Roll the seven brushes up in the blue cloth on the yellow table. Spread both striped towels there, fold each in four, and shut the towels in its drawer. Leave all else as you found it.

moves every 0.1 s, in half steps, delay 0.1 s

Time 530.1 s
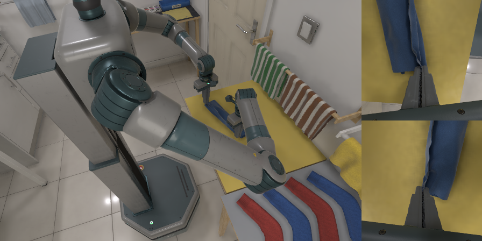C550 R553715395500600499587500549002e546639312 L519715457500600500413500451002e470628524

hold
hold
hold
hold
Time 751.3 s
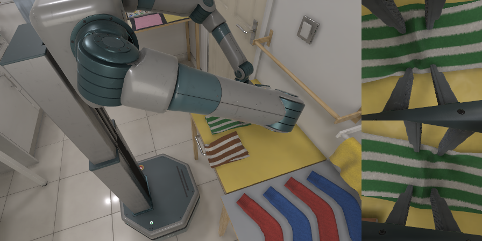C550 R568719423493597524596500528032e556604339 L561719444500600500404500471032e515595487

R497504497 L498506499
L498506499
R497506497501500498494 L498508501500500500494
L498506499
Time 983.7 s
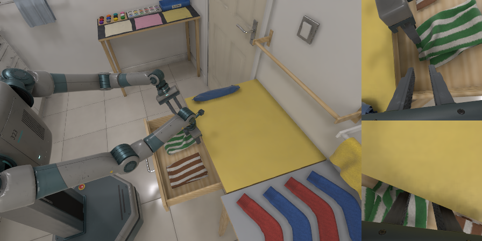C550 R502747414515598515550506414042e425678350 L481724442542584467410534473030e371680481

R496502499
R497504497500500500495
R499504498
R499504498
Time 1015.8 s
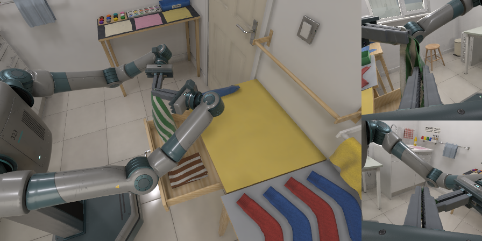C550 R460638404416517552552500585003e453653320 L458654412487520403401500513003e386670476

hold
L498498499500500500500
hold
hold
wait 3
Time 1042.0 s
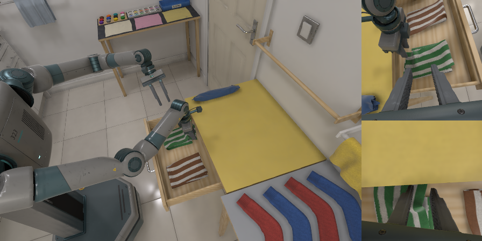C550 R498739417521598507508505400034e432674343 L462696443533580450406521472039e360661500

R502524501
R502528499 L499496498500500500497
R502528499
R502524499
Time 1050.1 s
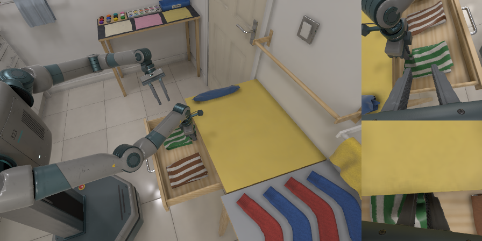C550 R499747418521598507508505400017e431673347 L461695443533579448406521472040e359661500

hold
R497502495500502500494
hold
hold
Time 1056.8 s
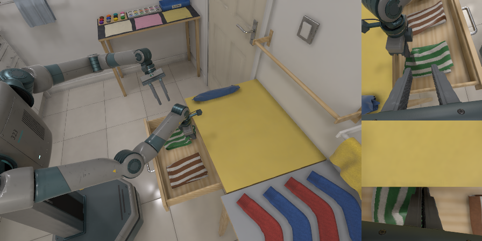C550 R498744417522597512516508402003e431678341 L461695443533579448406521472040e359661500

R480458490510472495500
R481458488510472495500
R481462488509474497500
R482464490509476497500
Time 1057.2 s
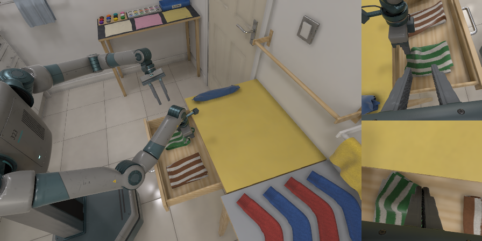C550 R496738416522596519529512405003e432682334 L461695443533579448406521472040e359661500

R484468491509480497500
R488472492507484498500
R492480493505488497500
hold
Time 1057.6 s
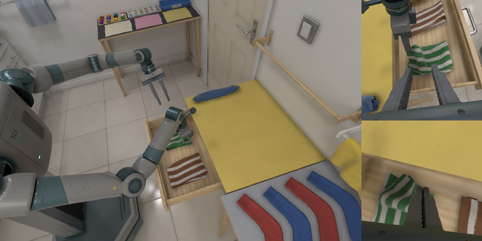C550 R493733414522594526539515409003e432685327 L461695443533579448406521472040e359661500

hold
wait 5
R501498498
hold
hold
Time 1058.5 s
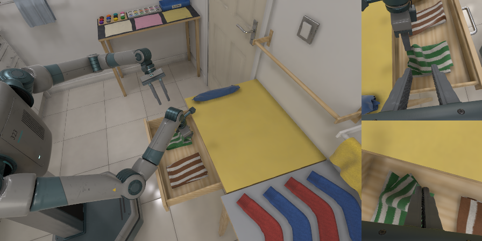C550 R493733414522594527542516410003e433686326 L461695443533579448406521472040e359661500

hold
R488482497507490496500 L498490499496500501500
R477466493515482492500 L499480502492502500505
R469454491520474489500 L499474504489502501500
R465446490522470488500 L499470504487504500497
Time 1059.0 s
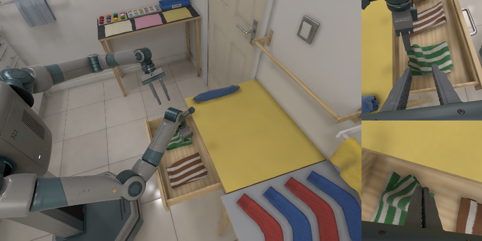C550 R492730414523592532546518413003e432689321 L461694444533578446406520472045e359661500

R464444489524468488500 L498470506487504502500
R465444490525466487500 L498472506485504502500
R465442490525466487500 L498472506487504502500
R468442488525468487500 L498472506487504502503
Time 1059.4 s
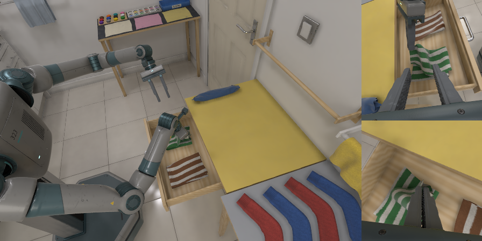C550 R487723413522587545560524423003e431692313 L461690445531575441406518472045e359660500

R468440488525468487500 L498470506487504502500
R468442488525468487500 L498470506487502502497
R470440489525468487500 L499472504487504502500
R472440490525468487500 L499472504487504500500
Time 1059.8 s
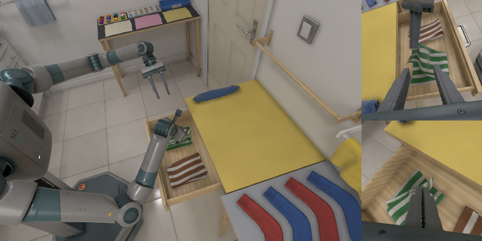C550 R482714411520578559574528438003e430695303 L461686446529570435405514473046e360660500

R472440490523468486500 L499472504485504500500
R474440490525468487500 L498470506485504500500
R474438490525466487500 L498470506487502502500
R474440490525466487500 L498472506487502502505
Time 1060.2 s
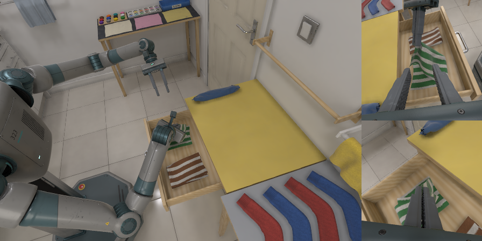C550 R478705410514569571585529455003e430696296 L461682447527565429404512474045e361660500

R474438490525468487500 L499470504487504502500
R476438489525468487500 L498472506487504502500
R476438491525468487500 L498470506487504502500
R478438489525468487500 L498470506487504502500
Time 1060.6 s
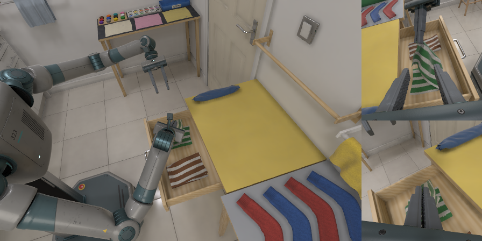C550 R474696409505558581593527475003e430695290 L461678448525560424404509475050e362659499

R478436491525468487500 L498470506487504502500
R478436491523468486500 L498470506485504500500
R479434492523468486500 L498472506487502502500
R481434492525468487500 L499472504485502502500
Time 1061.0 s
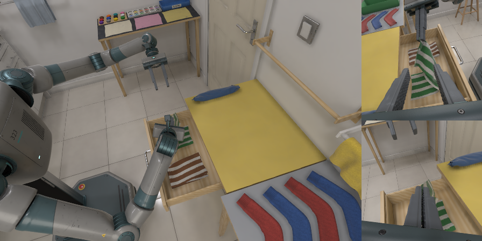C550 R471687407495547588597522494003e431694286 L461673450523555420403506476050e364659499

R481436492525468487500 L499472504487502502500
R484436491525468487500 L499472504487504502504
R485434494525468487500 L498470506487504500500
R487434494525468487500 L498470506487504500500
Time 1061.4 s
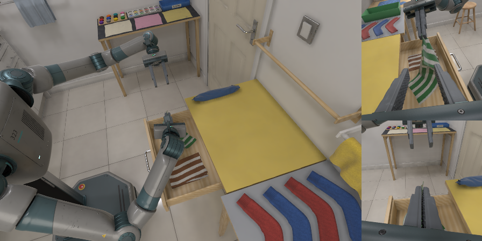C550 R468677406482537591598514513003e433692287 L461669451521549415403503477054e365659498

R489432495525468487500 L498470506487504500500
R489436495523468486500 L499472504487504502500
R491446495517472491500 L498476499489504501500
R493460496510478495500 L498480493491506502503
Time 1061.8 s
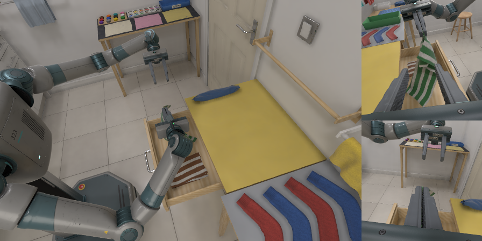C550 R467667406469527591595504531003e436689290 L461665452519543412402501479054e367658497

R495468496505482497500 L498482487494506500500
R495472496502484499500 L498482485494508500500
R495470496502482501500 L499482481494508500496
R495468496502480501500 L499480481494510500500e527490487
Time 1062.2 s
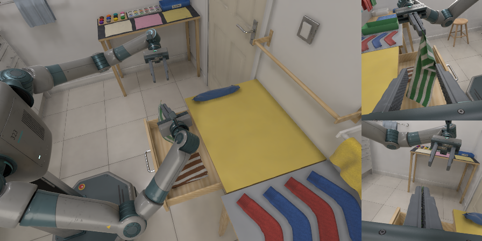C550 R466661406459523588591500542003e439685294 L461663451516539409402500482057e369658496

R493464496501478502500 L499478477494512500500
R493462496501476502500 L499476477494512498500
R491458495502474501500 L497474474492514500500
R491456495504474501500 L497474474492514500500
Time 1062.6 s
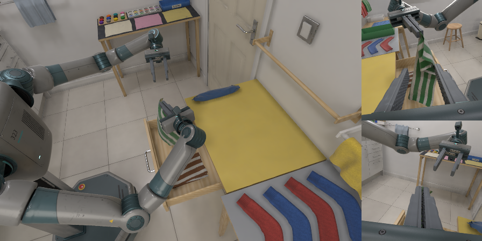C550 R466657405450522583586501552003e443680298 L462660448511536407401499488053e373657494

R491454495504472501500 L498474472492514500500
R491454495503472503500 L500472473492514500505
R489454495501472502500 L498472472490514499500
R487456494502472501500 L498474472490514499497
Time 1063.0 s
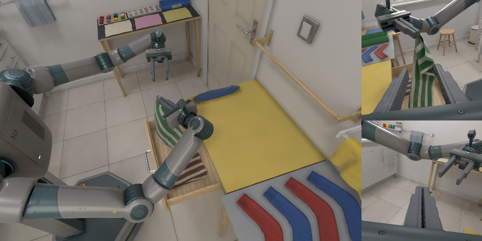C550 R464650405438520576577501564003e447673305 L462656445504531405400499495058e378656492

R487456494502472501500 L498474472492514500500
R489458495502474501500 L498474472492514500500
R489460495501474502500e517438541 L499474475492512500500
R489462495502476501500e519436535 L499478477492512500500
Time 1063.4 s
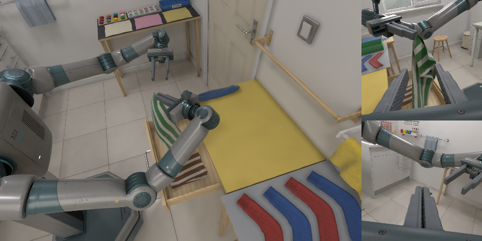C550 R463644405427519566567501574003e450664312 L462652441497526404400499503055e383655488

R489466495502478501500e518438530 L498478479494510500500
R491468495502480501500e513442527 L497480480494510498500
R493472496502484501500e512448524 L499482483496510499500
R493476496502486501500e510454524 L498486485496508499500
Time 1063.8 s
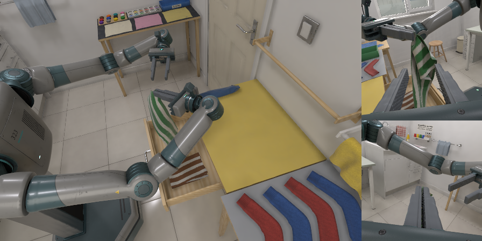C550 R462639404419518556557500582003e453655316 L462649438491523403400500509055e386654485

R495482494e506468516 L497490489
Re503480511
R497494497
hold
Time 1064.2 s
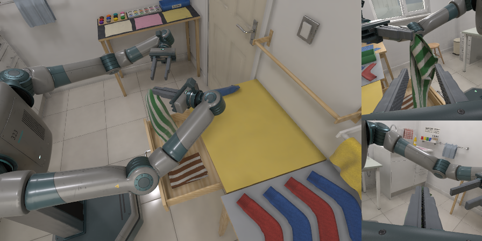C550 R461636404416517552552500585003e454650319 L462648436488521403401500513055e389653484

hold
hold
hold
L499498496
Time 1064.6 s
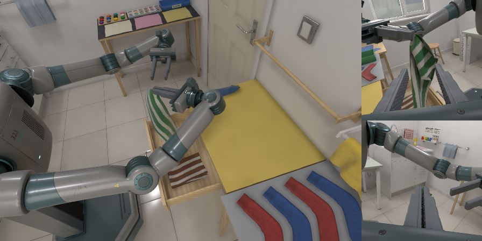C550 R461636404416517552552500585003e454650319 L462648436488521403401500513055e389653484

hold
hold
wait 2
R497498497503502497500 L496498499500498500500
R497498497506502493500 L496498501500496500500
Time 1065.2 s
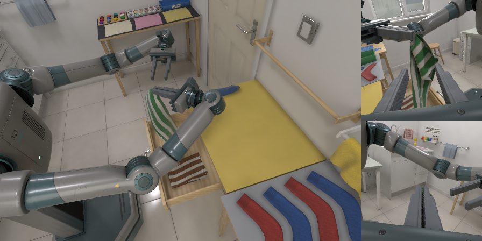C550 R461636404416517552552500585003e454650319 L462648436488521403401500513055e389653484

R499498496509504490500 L494498505500492500500
R499498496510506488500 L494498507500490500500
R501498496513508485500 L493498510500488500500
R501498496513508483500 L491498510500488500500
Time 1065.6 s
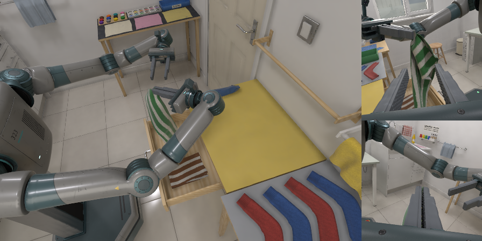C550 R461636404418519554554494584003e454651317 L461648437492521403400500509055e387654485

R501496498514510481500 L489500509500486500500
R501496496516510482500 L487500509500486500500
R503496497516512480500 L486500511500484500500
R503496497517512478500 L483502508500484500500
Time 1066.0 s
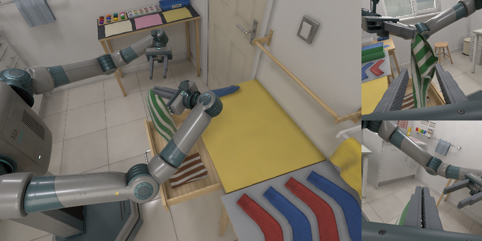C550 R462636404423523560557482580003e454654313 L460648439499521402400500501055e381657489

R502498499518512476500 L483502508500482500500
R502498499519512477500e498516470 L481502507500482500500e446518528
R503498497520512475500 L479502506500480500500e443516529
R503496497520512475500 L478504504500480500500e441516529
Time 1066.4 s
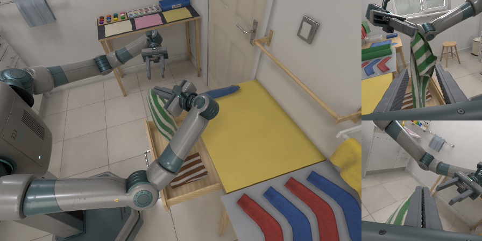C550 R463635404430526567559468574003e453657309 L458649441508521403400500492055e373660493

R503496497521514473500 L479504502498480499500
R505496497523514473500 L478504504498480499500
R505496497523514473500 L478504504500480500500
R505498497523514473500 L476502503500480500500
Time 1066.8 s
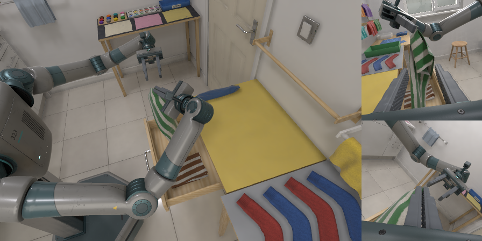C550 R463635404439527575558451565003e453661303 L455650442519521404402500481055e363663497

R503498497521514473500 L477504501500480500500
R503496497521514473500 L477504501500480500500
R503496497520514475500 L479504502500480500500
R503496497520512475500 L479504502500482500500
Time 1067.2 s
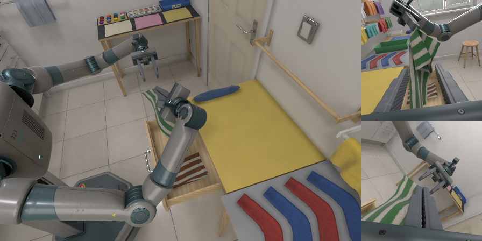C550 R464635404449527582555436555003e451666299 L451651442529521407405500470055e353665501

R503498497519512477500 L479502502500482500500
R503496497519512477500 L479504502500482500500
R502498499517512478500 L480502503500484500500
R502496499517512478500 L481502501500484500500
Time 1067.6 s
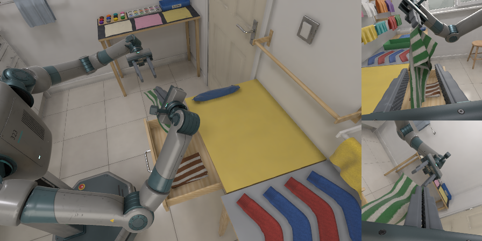C550 R465635404458524588549425544003e448671296 L448651443539521410408500461055e343666503

R503498497516510480500 L483502501500486500500
R503496497516510480500 L483502501500486500500
R503496497513508483500 L485500502500488500500
R501496496513508485500 L487500502500488500500
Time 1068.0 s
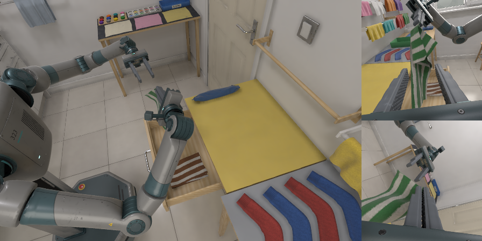C550 R466635404466520592543416535003e446675294 L446652444545521413412500453055e335665505

R501496498510508486500 L489502501500490500500
R501498498510506488500 L491500502500490500500e475492507
R501498498507504490500 L492500500e482494505
Le491496503
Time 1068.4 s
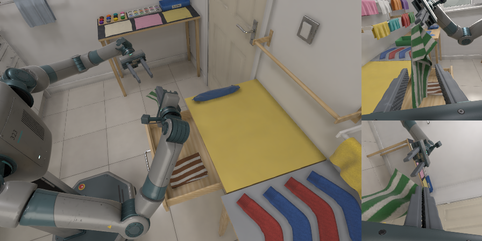C550 R466635404471518594538412528003e444678293 L444653444550521416414500448055e330664506

hold
hold
hold
hold
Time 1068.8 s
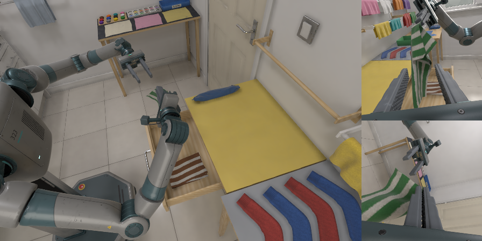C550 R466635404471517594536411527003e443679293 L444653444551521417415499448055e328664507

hold
hold
hold
hold
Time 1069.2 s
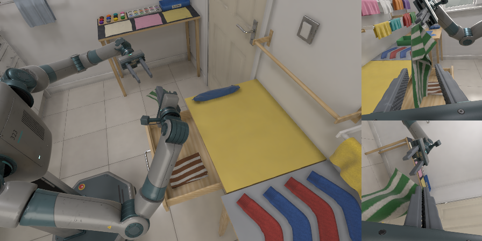C550 R466635404471517594536411527003e443679293 L444653444551521417415500448055e328664507

hold
hold
hold
hold
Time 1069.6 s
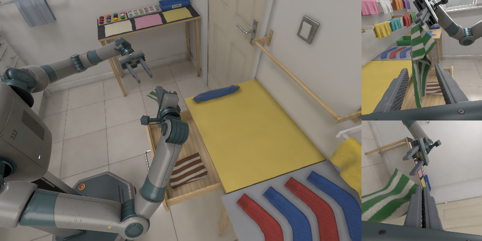C550 R466635404471517594536411527003e443679293 L444653444551521417415500448055e328664507

hold
R499498498500502506500
R499496498499504510500
R499494498499506516500
R499492496499506518500
R499490496500508523500
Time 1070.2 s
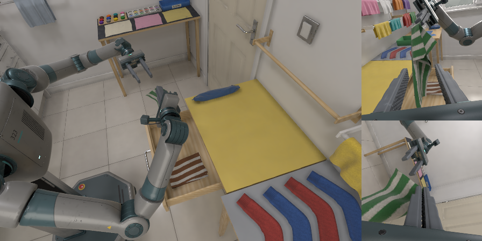C550 R466634404472516595540412527003e443680292 L444653444551521417415499448055e328664507

R499488496499508525500
R497488497498510527500
R499488498500510529500
R499488498500510529500
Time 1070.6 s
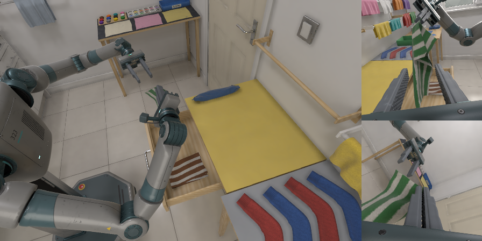C550 R466633404474514596552419526003e442681292 L444653444551521417415499448055e328664507

R499488496499510531500
R499486496499512533500
R499486496499512537500
R499486496499512539500
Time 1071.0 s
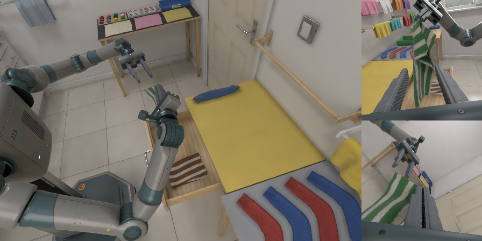C550 R466632404478511597566429523003e441682291 L444653444551521417415499448055e328664507

R499486498499512539500
R497484497499512539500
R499484498499514539500
R499484496498514541500
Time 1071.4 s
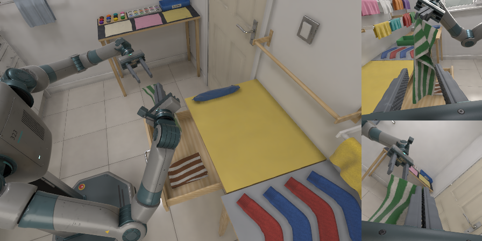C550 R467630404482508598581445519003e440683289 L444653444551521417415499448055e328664507

R499484496498514541500
R499484496498514543500
R499484496498514543500
R499484496498514543500
